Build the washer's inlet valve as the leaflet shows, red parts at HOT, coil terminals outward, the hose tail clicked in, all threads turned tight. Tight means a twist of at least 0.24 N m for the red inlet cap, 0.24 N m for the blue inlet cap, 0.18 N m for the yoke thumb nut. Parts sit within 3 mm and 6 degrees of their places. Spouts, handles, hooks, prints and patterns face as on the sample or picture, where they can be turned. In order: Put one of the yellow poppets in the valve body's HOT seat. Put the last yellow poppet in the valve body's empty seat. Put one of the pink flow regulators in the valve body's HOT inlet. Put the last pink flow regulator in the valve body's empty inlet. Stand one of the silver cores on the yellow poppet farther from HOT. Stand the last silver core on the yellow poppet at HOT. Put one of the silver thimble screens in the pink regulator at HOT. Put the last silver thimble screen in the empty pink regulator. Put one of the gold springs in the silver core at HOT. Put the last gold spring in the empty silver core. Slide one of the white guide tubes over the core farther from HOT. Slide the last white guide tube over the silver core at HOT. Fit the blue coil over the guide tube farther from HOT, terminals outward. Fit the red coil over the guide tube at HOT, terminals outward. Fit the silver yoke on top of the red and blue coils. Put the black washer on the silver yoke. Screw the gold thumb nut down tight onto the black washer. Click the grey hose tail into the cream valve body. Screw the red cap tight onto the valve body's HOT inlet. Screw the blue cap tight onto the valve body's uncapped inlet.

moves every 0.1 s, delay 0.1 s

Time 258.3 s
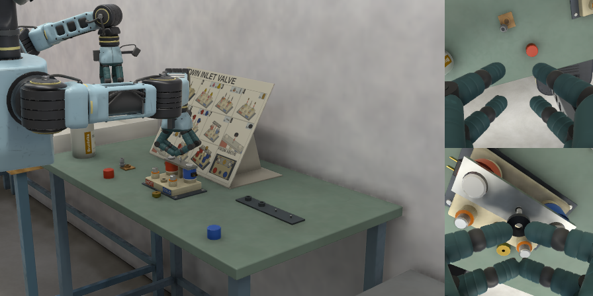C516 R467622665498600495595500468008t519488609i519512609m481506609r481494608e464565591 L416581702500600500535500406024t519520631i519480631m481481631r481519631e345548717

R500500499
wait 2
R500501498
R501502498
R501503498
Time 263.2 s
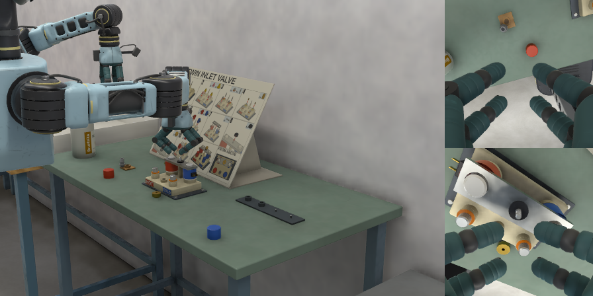C516 R467621665499600495595500468022t519481609i519519609m481519609r481481609e464564591 L416581702500600500535500406024t519520631i519480631m481481631r481519631e345548717

Rt500499501i500500501
Rt500494507i500505507m500506507r500494507
Rt500481518i500520518m500520518r500480518
Rt500466521i500536522m500537522r500463522
Rt500461515i500538516m500538516r500462516
Rt500473506i500531506m500531506r500469506
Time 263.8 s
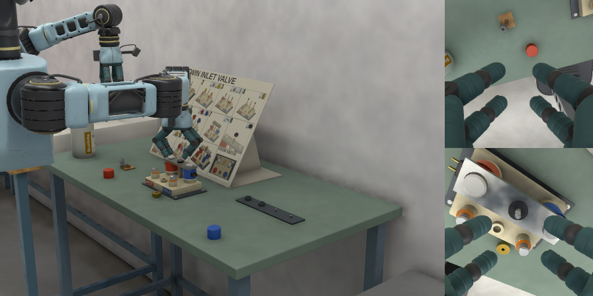C516 R467621665499600495595500468055t519464626i519535624m481535625r481465625e464564591 L416581702500600500535500406024t519520631i519480631m481481631r481519631e345548717

Rt500486500
Rt500494499
Ri500503500m500503500r500497500
Rt500504500i500493500m500493500r500507500
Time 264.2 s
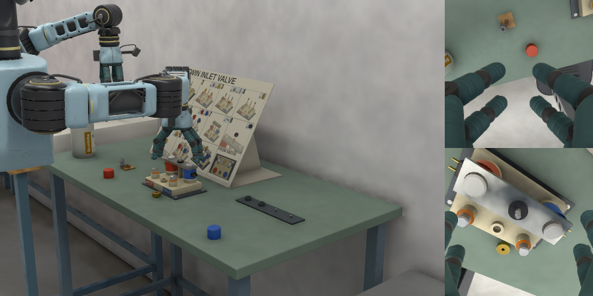C516 R467621665499600495595500468112t519435631i519565631m481565631r481435631e464564591 L416581702500600500535500406024t519520631i519480631m481481631r481519631e345548717

R499497498500501500500t500513500i500487500m500487500r500513500
R497495496500502500500m500488500
R495494493500504500500t500511500i500488500m500489500r500512500
R491494489500507500500t500512500i500488500m500489500r500512500
